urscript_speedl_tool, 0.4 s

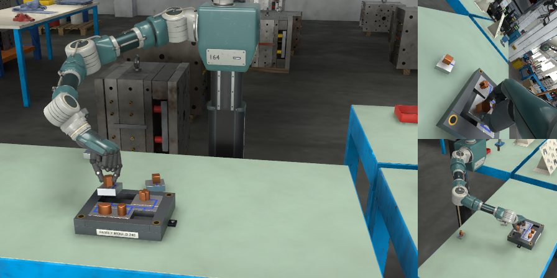R -273 593 1190, 6 98 -18, 99 -8 -13, 9, tips 16 31 124, 15 64 125, 7 45 63, -10 42 56, -22 42 51. Base. Camera 698, 0 37 93, 100 -1 0

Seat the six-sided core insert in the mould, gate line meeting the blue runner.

speedl(in_tool([0.004, 0.001, 0.010, -0.05, 0.04, -0.02]), a=5)
rq_move(255)
set_thumb([-0.002, 0.000, 0.000])
set_index([0.000, 0.000, 0.000])
set_middle([0.000, 0.000, 0.000])
set_ring([0.000, 0.000, 0.000])
set_little([0.000, 0.000, 0.000])
set_base([0.000, 0.000, 0.000])
